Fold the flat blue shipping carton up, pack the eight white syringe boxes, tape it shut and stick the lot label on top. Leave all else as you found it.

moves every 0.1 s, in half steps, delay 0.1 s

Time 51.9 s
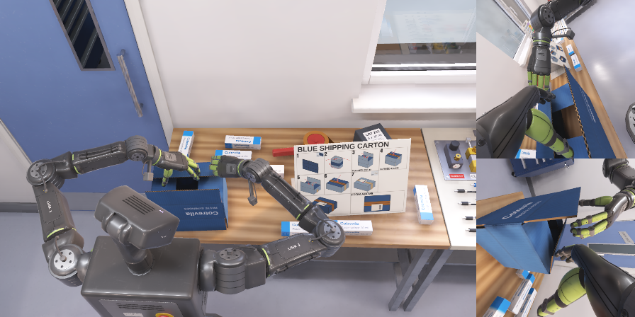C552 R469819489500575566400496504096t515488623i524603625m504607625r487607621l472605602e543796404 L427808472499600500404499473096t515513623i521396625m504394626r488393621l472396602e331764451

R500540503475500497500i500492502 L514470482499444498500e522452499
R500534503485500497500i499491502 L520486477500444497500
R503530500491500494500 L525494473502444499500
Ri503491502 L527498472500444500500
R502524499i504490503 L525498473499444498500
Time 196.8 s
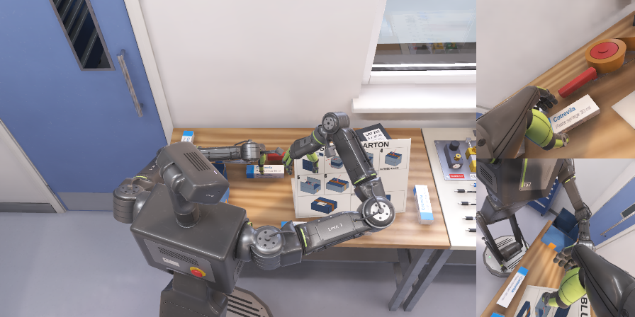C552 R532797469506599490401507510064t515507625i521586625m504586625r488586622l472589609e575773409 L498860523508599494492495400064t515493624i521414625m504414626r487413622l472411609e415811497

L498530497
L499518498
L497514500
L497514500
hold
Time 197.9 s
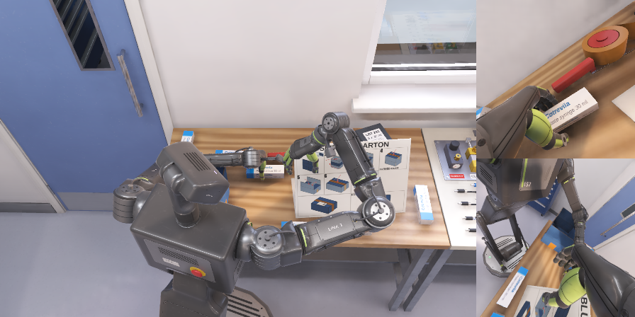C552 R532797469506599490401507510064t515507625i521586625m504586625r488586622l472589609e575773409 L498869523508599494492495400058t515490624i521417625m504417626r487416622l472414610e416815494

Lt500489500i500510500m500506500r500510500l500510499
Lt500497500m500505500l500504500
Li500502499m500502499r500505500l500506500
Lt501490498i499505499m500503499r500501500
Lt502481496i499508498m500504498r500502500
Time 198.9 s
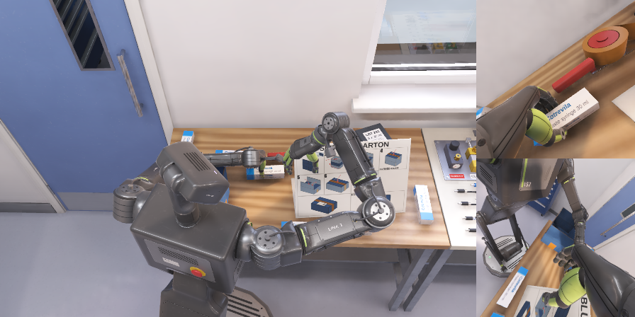C552 R532797469506599490401507510064t515507625i521586625m504586625r488586622l472589609e575773409 L498867523508599494492495400038t516481624i521427626m504428626r488429622l472431609e416815494

L497374500500516500500e493444530
L497370500500528500500e487440530
L497370500500538500500e483436528
L496372498500546500500e481436525
L486386491500548500500e473444521
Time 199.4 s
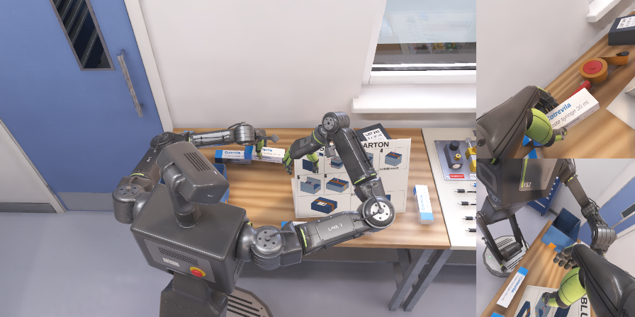C552 R532797469506599490401507510064t515507625i521586625m504586625r488586622l472589609e575773409 L498834523507600493469495405038t516481624i521427626m504428626r488429622l472431609e412800502

L469402486500548500500
L442432474500548500500
L417462463498548501500
L398484455498548501500t499480495r500502500
L388496449500548500500
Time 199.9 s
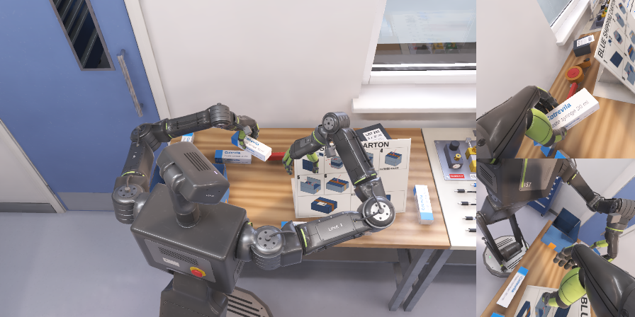C552 R532797469506599490401507510064t515507625i521586625m504586625r488586622l472589609e575773409 L484815516502600491430495429038t516481624i521427626m504428626r488429622l472431609e397791506

L385500444500548500500
L385502444498548501500
L386502446498548501500
L386500446497548500500
L386500446498548501500
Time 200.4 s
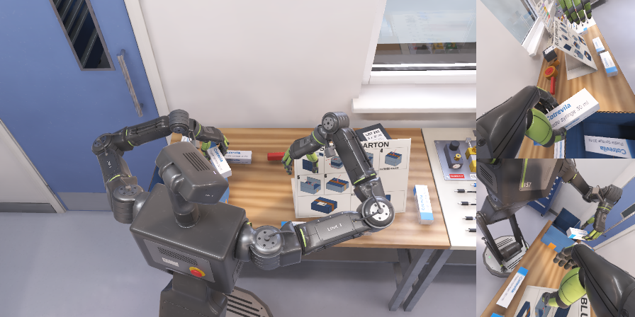C552 R531797469506599490401507510064t515507625i521586625m504586625r488586622l472589609e575773409 L453815501498600492406496467038t515481624i521427626m504428626r488428622l472431609e364792498

L385502444498548501500
L385502444497548502500
L393500448497546502500
L435500467498528501500
L476500488498510501500
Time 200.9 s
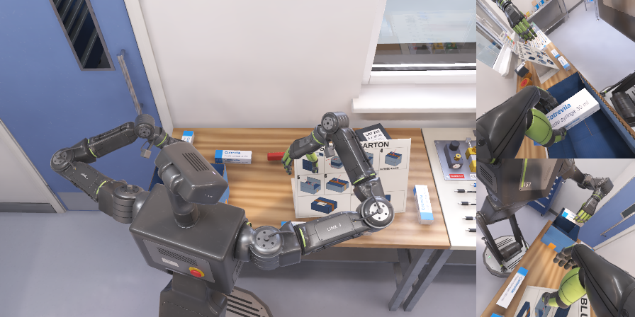C552 R531797469506599490401507510064t515507625i521586625m504586625r488586622l472589609e575773409 L424815487494600493401495509038t515481624i521427626m504428626r488428622l472431609e336785477

hold
L503500500
hold
hold
R498496494
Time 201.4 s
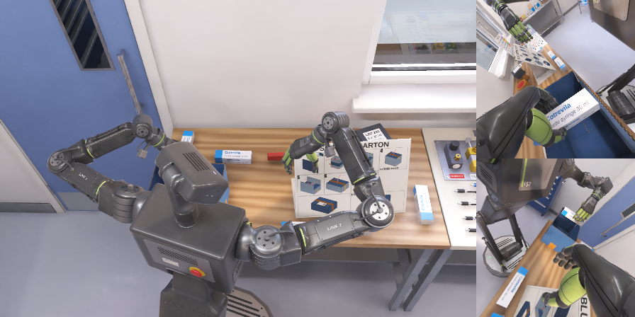C552 R531797469506599490401507510064t515507625i521586625m504586625r488586622l472589609e575773409 L423815487494599492401495511038t515481624i521427626m504428626r488428622l472431609e334784475

R500496493 L499500496
hold
hold
L499498498
hold
L499512498
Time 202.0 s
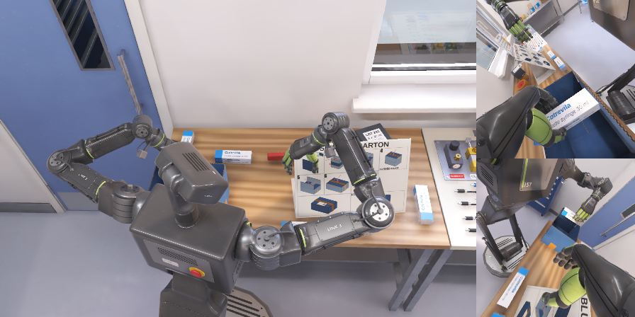C552 R531797469506599490401507510064t515507625i521586625m504586625r488586622l472589609e575773408 L423815487494599492401495511038t515481624i521427626m504428626r488428622l472431609e334783475

L498544497
L498570497
L499580498
L499582498
L499584498e499510496
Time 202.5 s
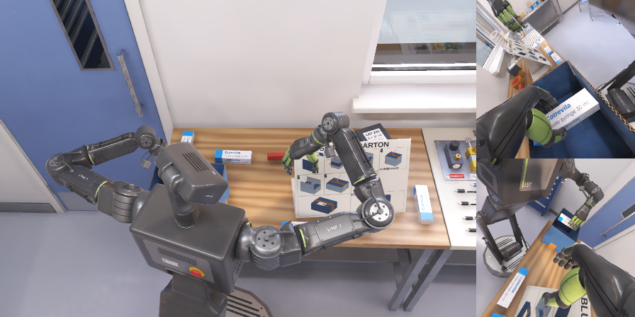C552 R531797469506599490401507510064t515507625i521586625m504586625r488586622l472589609e575773408 L423831487493599492401494511038t515481624i521427626m504428626r488428622l472431609e332785473

L500584497
L500582497
L499582496
L499582498
L499572498
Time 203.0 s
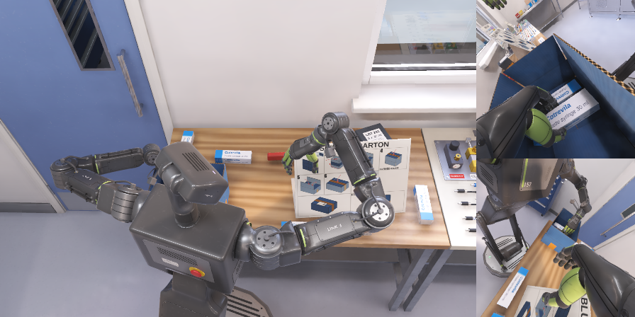C552 R531797469506599490401507510064t515507625i521586625m504586625r488586622l472589609e575773408 L423855486494599492401495511038t515481624i521427626m504428626r488428622l472431609e333791472

L500552497
L506532498
L518516497
L526506495
L531500494
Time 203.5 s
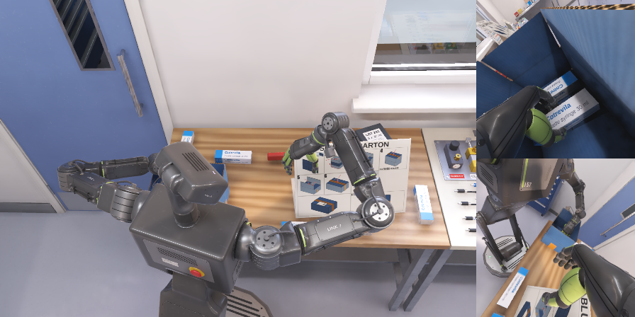C552 R531797469506599490401507510064t515507625i521586625m504586625r488586622l472589609e575773408 L425866486494599492401495511038t515481624i521427626m504428626r488428622l472431609e336797473

L534498495
L535498493
L532500496
L525504496
L516506495
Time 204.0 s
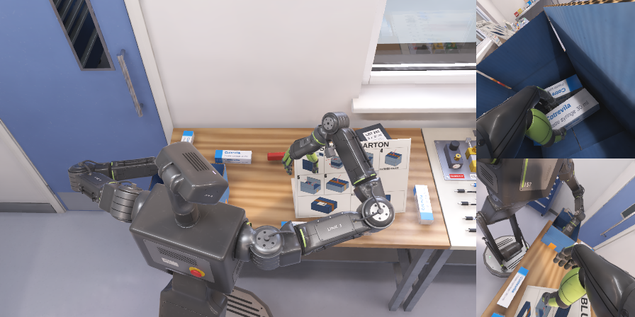C552 R531797469506599490401507510064t515507625i521586625m504586625r488586622l472589609e575773408 L434866485494599492401495511038t515481624i521427626m504428626r488428622l472431609e342804477

hold
Li500509498r499503499l500501500
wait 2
Lt500488498i500505499m501503499r500501500
Lt500499500i500501500m500501500r501500500
Lt500502500i500498500m500498500r501498500l500498500
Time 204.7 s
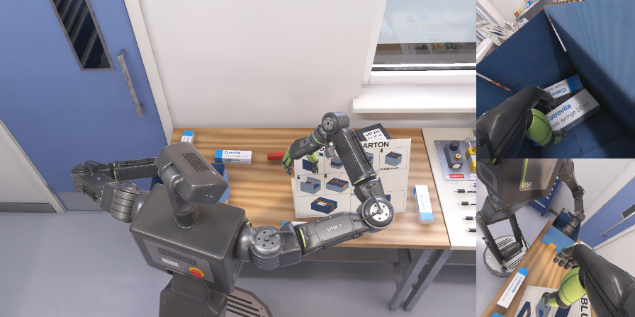C552 R531797469506599490401507510064t515507625i521586625m504586625r488586622l472589609e575773408 L435867485494600492401495511039t514483624i521429625m504429625r487429622l472431609e343806478

Lt500503500i500496500m500495500r500495500l500495500
Lt500504500i500492500m500491500r500492500l500489500
Lt501503500i500494500m500491500l500489500
Lt501500500m500493500
Lt501498500m500496500
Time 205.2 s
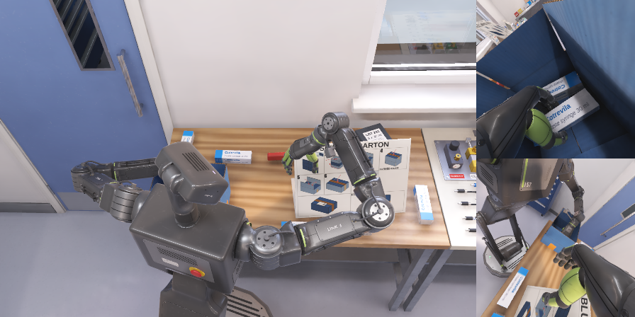C552 R531797469506599490401507510064t515507625i521586625m504586625r488586622l472589609e575773408 L435867485494599492401495511051t514488624i521421626m504422625r487422622l473421610e343806478

R487508512502508499500
R460528546502528499500 Lm500499500
R439544572500544500500e489508541 L500476500t500499500m500501500
R432550579500548500500e485508547 L498428501
R431550580502550499500e482508549 L497388500m500502500
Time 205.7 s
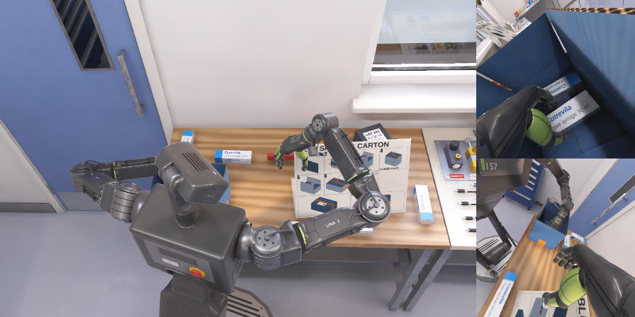C552 R524803478504599489404507528064t515507625i521586625m504586625r488586622l472589609e574774413 L436866485494599492401495511051t515486624i521421625m504418625r487421622l473419609e343805478

R432550579502550499500 L498378497m500502500
R432548579503550500500 L498376497
R434550578503550500500 L497380500e503456520
R434550578503550500500 L496390511
R433550581502550499500 L490402533500500500500
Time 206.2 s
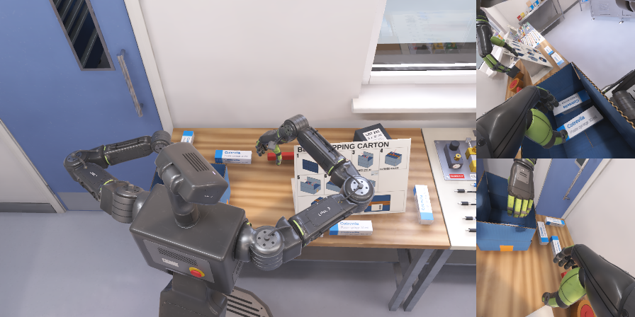C552 R504818502498599488431508572064t515507625i521586625m504586625r488586622l472589609e567777429 L435831486494600493401495511050t515485624i521421625m504421625r487421622l473419609e342794482

R433550581503550498500 L484420558
R432550579504550499500e438506567 L478440580502502499500
R434550578503550500500 L476462594
R435548580502550499500 L474486601503502500500
R432552582502552499500 L474510601504502499500
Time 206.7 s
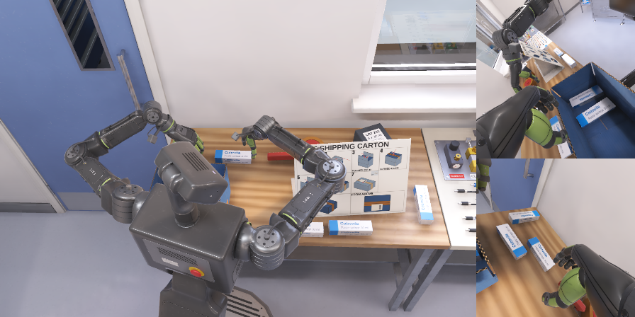C552 R487830522494599490466508594064t515507625i521586625m504586625r488586622l472589609e550780447 L430815503495600493401496512050t515485624i521421625m504421625r487421622l473419609e344788486

R429556585503554498500 L474534598
R437562573503548498500 L474552598504500499500
R458570547504532499500 L474558598506502501500
R481560522503518500500 L475558597506502501500
R498530507 L479558594
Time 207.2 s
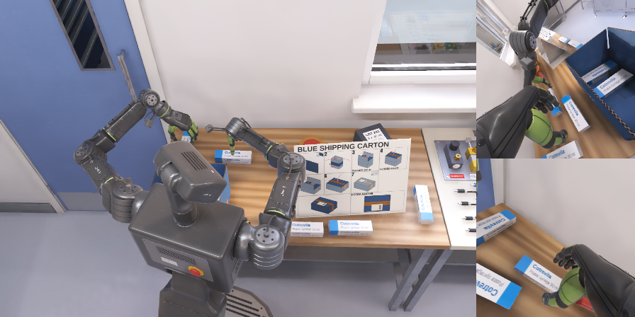C552 R469849543491599493508508599064t515507625i521586625m504586625r488586622l472589609e523788462 L422826534496600496401497514050t515485624i521421625m504421625r487421622l473419609e350793490

L477560593506500501500
L476560594506502501500
R500498497502500499500 L477564588506502501500
L484570565
L491568537
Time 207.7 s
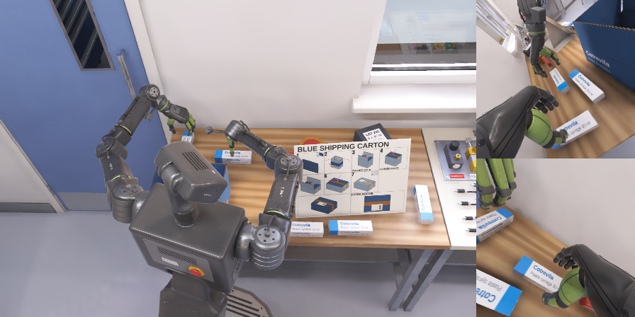C552 R469851544491599494510507599064t515507625i521586625m504586625r488586622l472589609e520790462 L415844560497600499401497515050t515485624i521421625m504421625r487421622l473419609e365797498

L497540512
L500510500503500500500
hold
hold
hold
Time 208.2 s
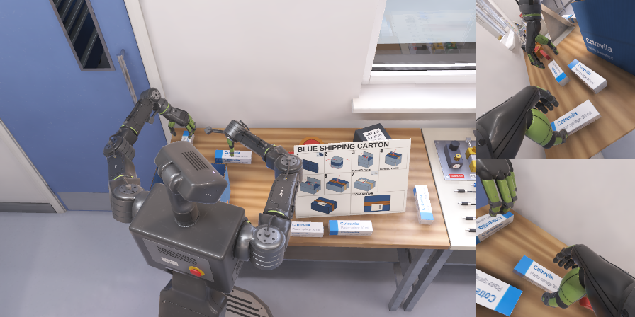C552 R469851544491599494510507599064t515507625i521586625m504586625r488586622l472589609e520790462 L414852563496600500401497515050t515485624i521421625m504421625r487421622l473419609e372799499

hold
R503500498 L503496498
L506496498
hold
hold
hold
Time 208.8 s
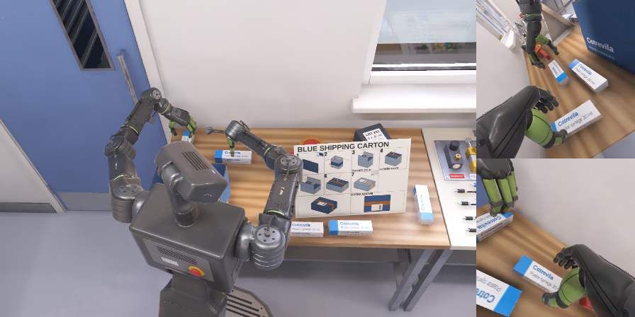C552 R470852544491599494510507599064t515507625i521586625m504586625r488586622l472589609e520791462 L415852564496600500401496515050t515485624i521421625m504421625r487421622l473419609e372799500

R502514499
R503532498
R502540496
R502540496
R502540496
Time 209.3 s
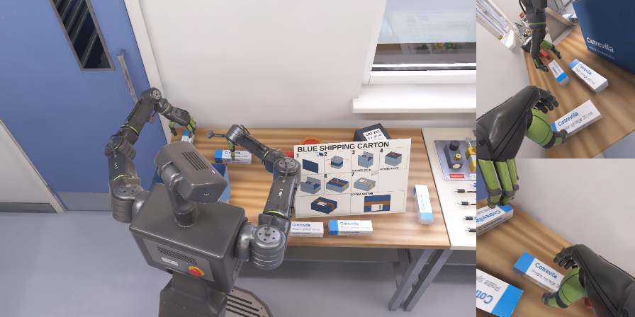C552 R470859544491599494510507599064t515507625i521586625m504586625r488586622l472589609e519794462 L415852564496600500401496515050t515485624i521421625m504421625r487421622l473419609e372799500

R502538496
R500526497e484528495
R500518497e486526495
R500514497
R502512496
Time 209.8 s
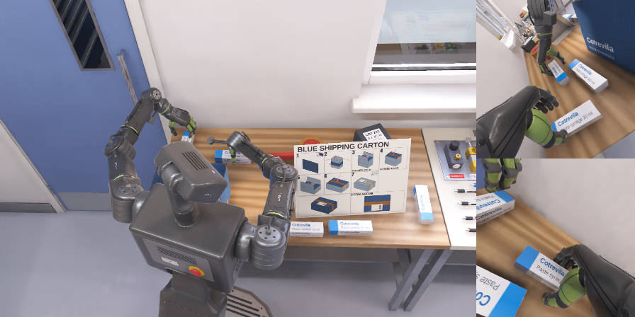C552 R470868544491599494510507599064t515507625i521586625m504586625r488586622l472589609e516801460 L415852564496600500401496515050t515485624i521421625m504421625r487421622l473419609e372799500

R502506496
hold
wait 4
R499496496
hold
hold
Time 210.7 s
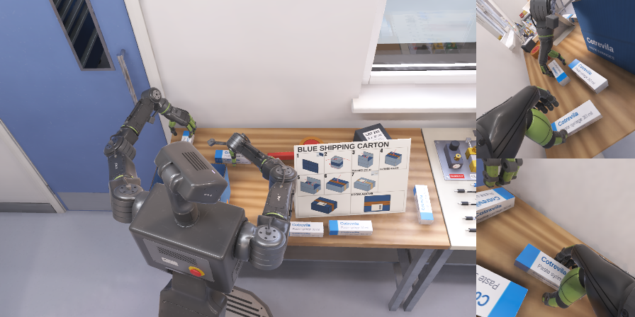C552 R470869544491599494510507599064t515507625i521586625m504586625r488586622l472589609e516802460 L415852564496600500401496515050t515485624i521421625m504421625r487421622l473419609e372799500

hold
Rt500511500i500488500m500488500r500488500l500488500
hold
Rt500511500i500488500m500488500r500488500l500490499
Rt500509500r500495500
Rt500498500i500499500m500499500r500495500l500495500
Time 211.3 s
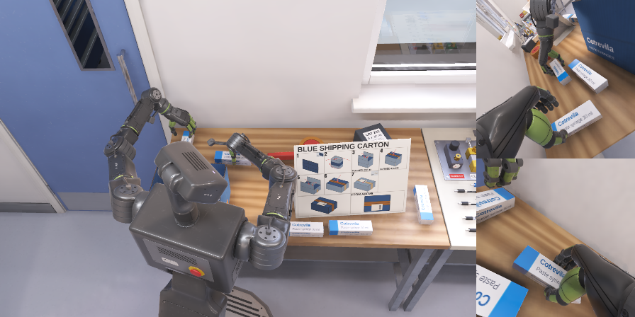C552 R470869544491599494510507599043t515517625i521575626m504575625r488575622l473577609e516802460 L415852564496600500401496515050t515485624i521421625m504421625r487421622l473419609e372799500

Rt501506499i499496499m500499499r500496500l500495500
Rt501514497i499492498m500497499r500498500
Rt501521496i499490498m500495499r500498499
Rt501519496r500497499
Rt501520496i500488498m500493499l500497500
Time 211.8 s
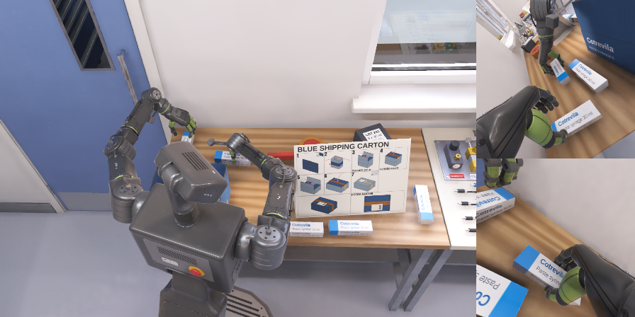C552 R470869544491599494510507599039t515519624i521573625m504573625r488572622l473571609e516802460 L415852564496600500401496515050t515485624i521421625m504421625r487421622l473419609e372799500

R502472496i500487498r500498499
R502428496m500493498
R496394491500492500500t500520495
R484388479500480500500e528446507
R473390468500466500500e528446504
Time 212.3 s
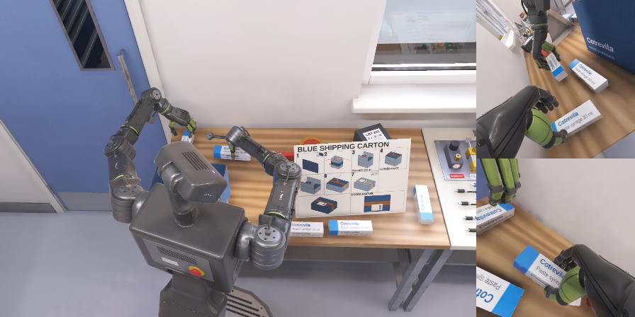C552 R470856543491599494508507599038t516519624i521572626m504572625r488571621l472569609e520796461 L415852564496600500401496515050t515485624i521421625m504421625r487421622l473419609e372799500

R464392459498454501500e524450502
R458396454498446501500e517454502
R456396453498444501500
R453408448498446501500t499521495r500499500
R448420442498444501500
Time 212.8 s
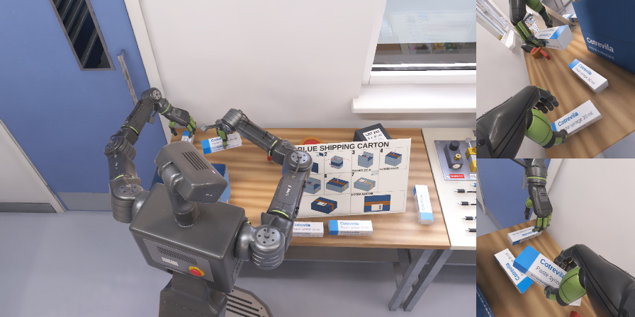C552 R461831534494599491471507596038t516519624i521572626m504572625r488571621l472569609e527783461 L415852564496600500401496515050t515485624i521421625m504421625r487421622l473419609e372799500

R439444433500446500500
R430466425500446500500
R425484419498446501500
R422492414498446501500e472494509
R421496412498446501500t499520496e468464511
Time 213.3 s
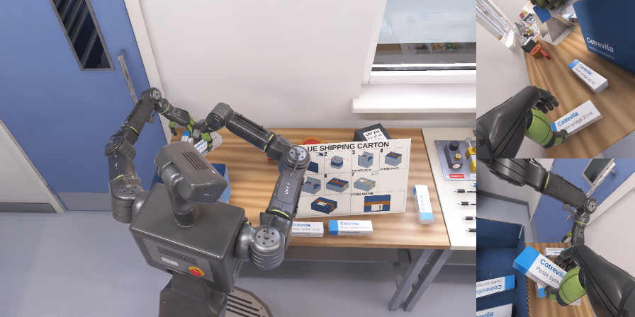C552 R443815515500599489424507565038t515519624i521572626m504572625r487571621l472569609e524780462 L415852564496600500401496515050t515485624i521421625m504421625r487421622l473419609e372799500

R421496412498446501500e463448511 Le507500502
R421496412498446501500e450452510
R421498412500446500500e443472511 Le502494503
R441498432501458502500e453494508
R473496465
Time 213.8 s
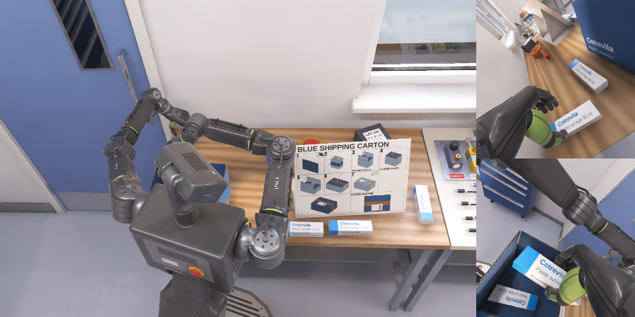C552 R423815493505599490403508524039t515518624i521572626m504572625r487571621l472569609e512769465 L415852563496600500401496515050t515485624i521421625m504421625r487421622l473419609e372799500

R498498491498496501500
hold
L502496496
R500516497 L499506496t500507500i500493500m500493500r500492500l500495500
R502548496 L498522494
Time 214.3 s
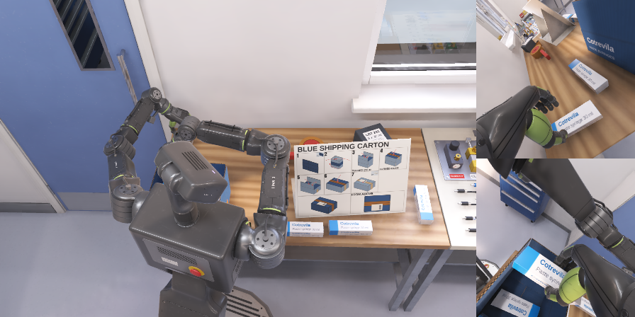C552 R417815487506599490401507510039t514518624i521572626m504572625r487571621l472569609e510769466 L415852564496600500401496515050t515485624i521421625m504421625r487421622l473419609e372798500

R504572495 L501536494502502499500t500506500
R505580496 L502540496l500498500
R504582495 L502540496l500498500
R502582496e498566494 L500538497l500498500
R501584494e493580490 L502532496
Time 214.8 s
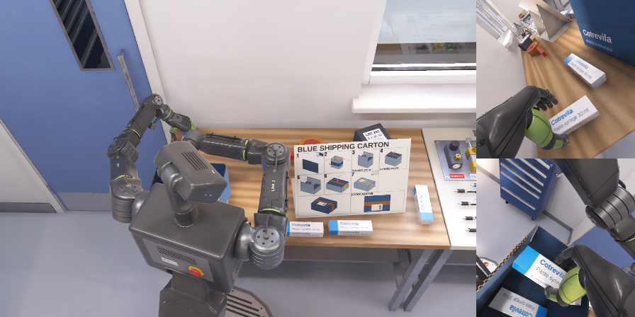C552 R418833487506599490401507510039t514518624i521572626m504572625r487571621l472569609e510780466 L415861563497600501401497516063t515492624i521414625m504414625r487413622l472412609e375802499

R501582494e493584485 L501522494
R501582494e490586480 L501514494
R501582494e487574480 L502514496
R502568496e487554482 L500510497
R500548497e488544484 L500502497
